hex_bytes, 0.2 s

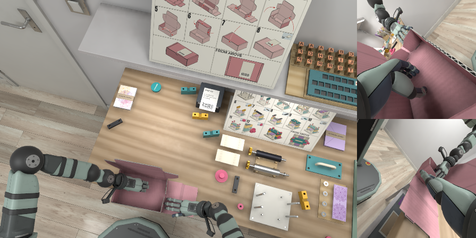R 7 1201 26, -20 98 3, -96 -21 19, 25, tips 47 88 62, 23 121 81, 5 129 86, -15 121 82. L -201 1186 114, 1 100 1, -99 1 12, 40, tips 10 -16 103, 17 -68 105, 3 -70 105, -10 -72 102. Base. Camera 1980, -1 94 35, 100 1 0

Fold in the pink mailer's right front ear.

7EC92B8547CE8027FCB1C8008008008008008007F38018068118037FD80080080080080080062F800800800800800800800800800800800800800800800
